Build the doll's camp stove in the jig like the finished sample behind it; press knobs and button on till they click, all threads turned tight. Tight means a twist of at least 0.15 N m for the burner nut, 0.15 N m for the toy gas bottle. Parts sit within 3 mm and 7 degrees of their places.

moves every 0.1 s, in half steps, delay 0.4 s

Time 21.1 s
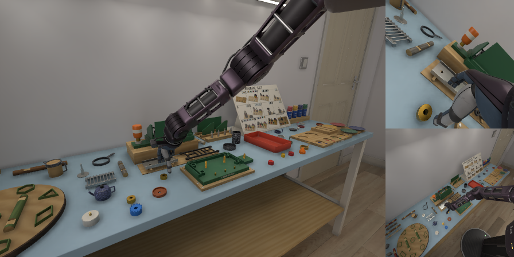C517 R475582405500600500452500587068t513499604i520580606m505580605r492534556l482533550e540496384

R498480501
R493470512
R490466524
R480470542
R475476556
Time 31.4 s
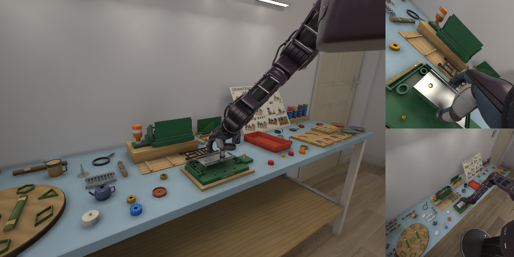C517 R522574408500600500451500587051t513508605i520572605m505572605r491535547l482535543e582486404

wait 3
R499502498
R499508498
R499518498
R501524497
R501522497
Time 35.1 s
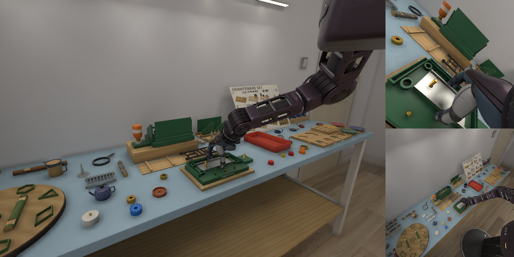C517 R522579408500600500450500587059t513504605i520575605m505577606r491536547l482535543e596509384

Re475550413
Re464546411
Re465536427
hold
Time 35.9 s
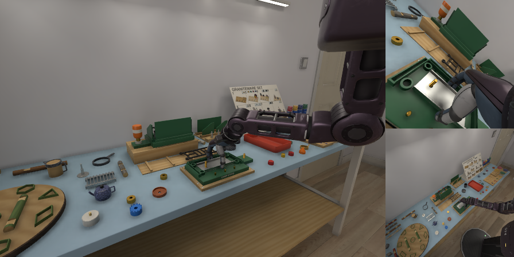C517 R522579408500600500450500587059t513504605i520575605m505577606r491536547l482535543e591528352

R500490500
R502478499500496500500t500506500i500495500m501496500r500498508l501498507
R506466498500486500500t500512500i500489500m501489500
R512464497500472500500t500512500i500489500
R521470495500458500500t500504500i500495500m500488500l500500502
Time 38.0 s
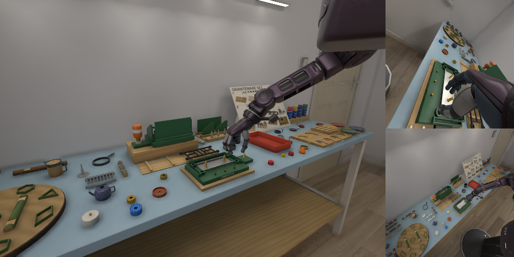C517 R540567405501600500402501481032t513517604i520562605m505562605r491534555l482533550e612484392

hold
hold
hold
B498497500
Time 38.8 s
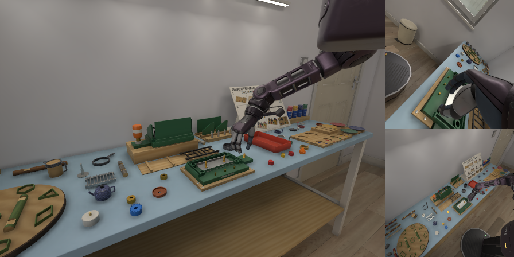C517 R545565404500600500414500449032t513517604i520562605m505562605r491534555l482533550e612485392

B474451500
B476453500
B479461500
B485471500
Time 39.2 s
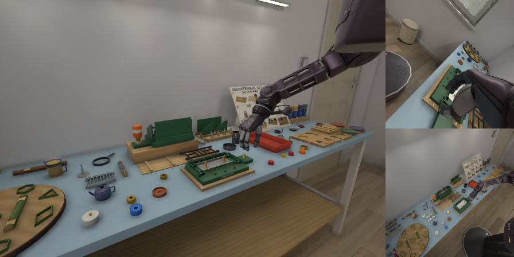C517 R556565410500600500414500449032t513517604i520562605m505562605r491534555l482533550e621485397

B493485500
hold
hold
hold
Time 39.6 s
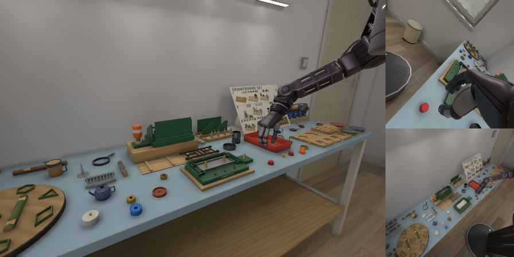C517 R575565420500600500414500449032t513517604i520562605m505562605r491534555l482533550e640485407

hold
hold
hold
hold
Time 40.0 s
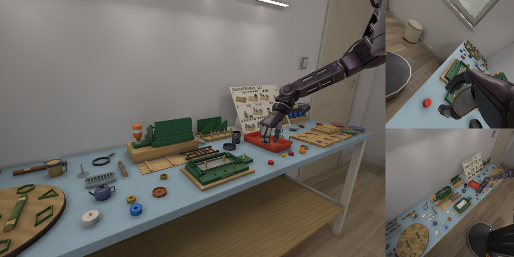C517 R576565421500600500414500449032t513517604i520562605m505562605r491534555l482533550e643485409

hold
R499510498
R500524500
R501538502500502500500
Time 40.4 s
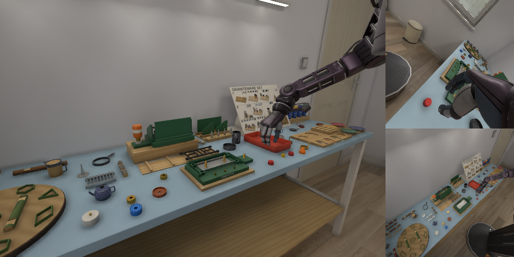C517 R577565421500600500414500449032t513517604i520562605m505562605r491534555l482533550e643485409

R501544502
R500540500
R501530497
R499514498
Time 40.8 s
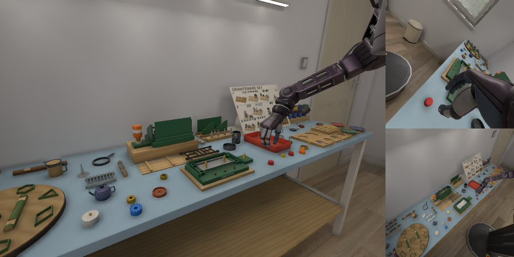C517 R577568421500600500414500449032t513517604i520562605m505562605r491534555l482533550e643487408

hold
hold
hold
hold
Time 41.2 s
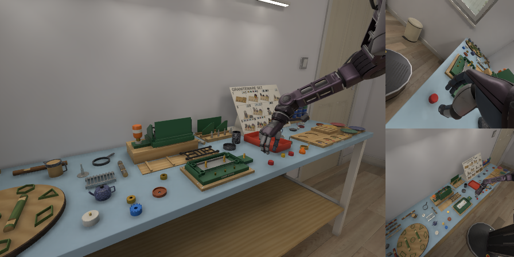C517 R577575422500600500413500450032t513517604i520562605m505562605r491534555l482533550e641493406

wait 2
R498506494
R500514490
R500524483
R502532482
R502536484
R499536491500502500500
R498528497
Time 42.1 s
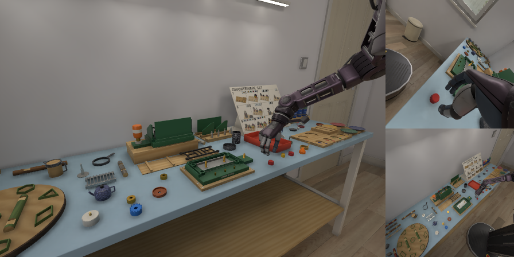C517 R577576421500600500413500450032t513517604i520562605m505562605r491534555l482533550e640495404

R498518497
R499510498
hold
hold
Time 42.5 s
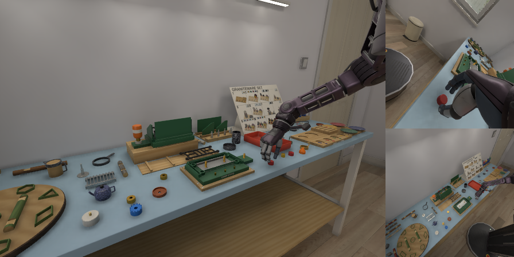C517 R577583418500600500413500451032t513517604i520562605m505562605r491534555l482533550e639500402

Rt500505500i500496500m500496500
hold
Ri500496500m500496500
Rt500504500i500496500m500496500
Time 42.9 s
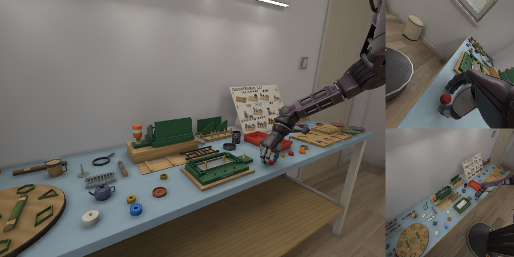C517 R577585418500600500413500451032t513517604i520562605m505562605r491534555l482533550e638501401

Ri500496500m500496500
Rt500503500i500496500m500496500
Rt499503500i500496500m500496500
Rt499504500i500496500m500495500
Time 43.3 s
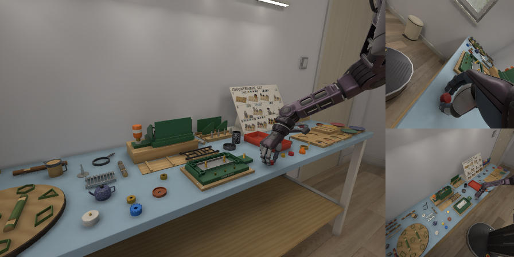C517 R577585418500600500413500451023t513522604i520558605m505558605r491534555l482533550e638501401

Rt500499500i500495500m500501500
Rt500502500i500499500m500499500
Rt501508498i499499499m500497498r500500499l500500499
Rt501510498i499499499r500500497l501500498
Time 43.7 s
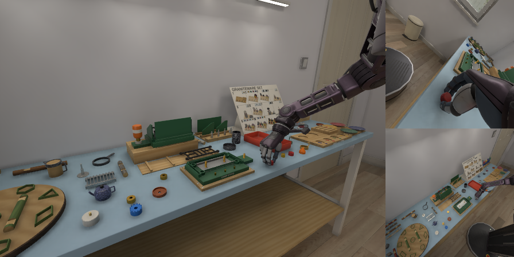C517 R577585418500600500413500451016t513524605i520553605m505553605r491534555l482533550e638501401

Rt501507498m500497499
Rt500507498i500496499m500496499l501500498
Rr500500498l500500498
Rr500500498l500500498
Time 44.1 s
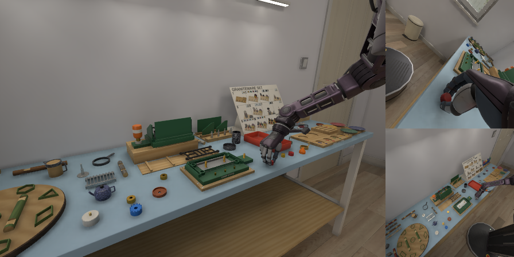C517 R577585418500600500413500451016t513524605i520552605m505553605r491534555l482533550e638501401

hold
Rr500501498l500501498
Rt501508498
hold
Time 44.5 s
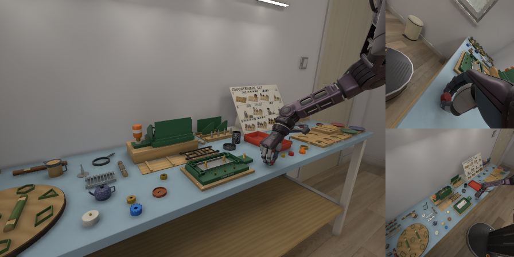C517 R577585418500600500413500451015t513525604i520552605m505553605r491534552l482533547e638501401

R499496498m500495498r500501499l500501499
R499488498r500501499
R499472498i499496499
R497452499r500501499
R493438497t500509498l500500499
R488430493
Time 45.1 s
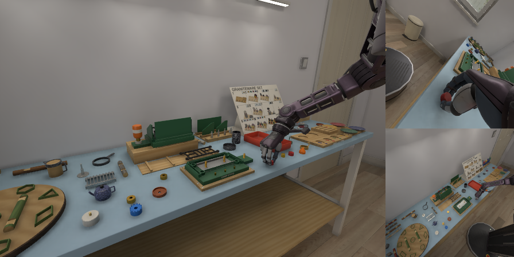C517 R577585418500600500413500451015t513525604i520552605m506553605r492535549l482534545e638501401

R470438484r500500499
R443454473t501509498
R417474460
R399486451
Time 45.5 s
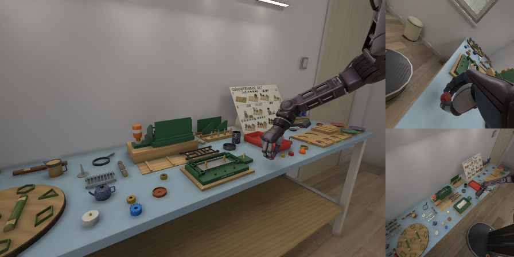C517 R577577418500600500413500451015t513525604i520552605m506553605r492536548l482535544e641495404

R391496446
R391502446
R394508447
R394512447
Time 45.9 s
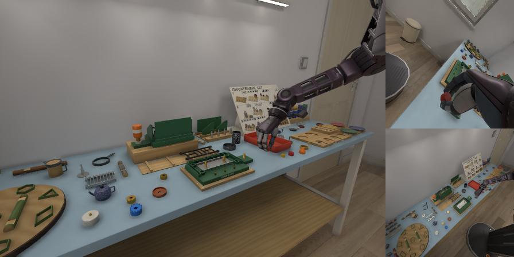C517 R569568414500600500413500451015t513525605i520552605m506553605r492536548l481535543e640491407

R392516445
R392518448
R399518451
R409520455500498500500
